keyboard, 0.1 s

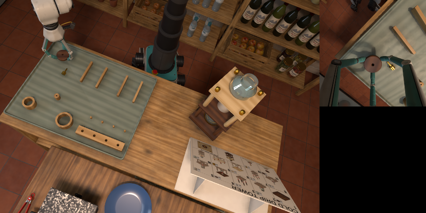R -324 988 661, 0 100 0, -5 0 -100, 52, tips 0 -32 199, 28 16 200, -28 16 200. Base. Camera 1037, 13 91 39, 99 -15 0

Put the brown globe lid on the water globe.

> x15
